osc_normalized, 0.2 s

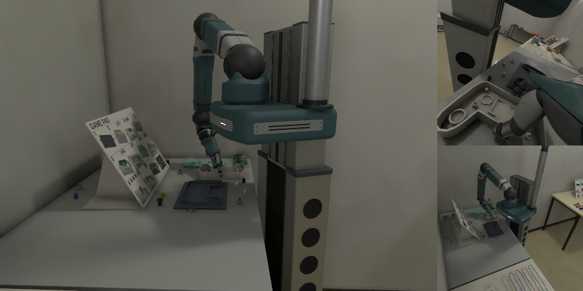R 53 -266 808, -31 11 -94, 32 95 0, 46, tips 15 5 124, 14 88 125, 6 44 68. Base. Camera 379 837 1178, -27 -94 -23, -96 28 -1

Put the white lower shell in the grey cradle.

[0.001, 0.000, -0.002, -0.032, -0.083, 0.073, 0.35, 0.000, 0.000, 0.000, 0.000, 0.000, 0.000, 0.000, 0.000, 0.000, 0.000, 0.000, 0.000]
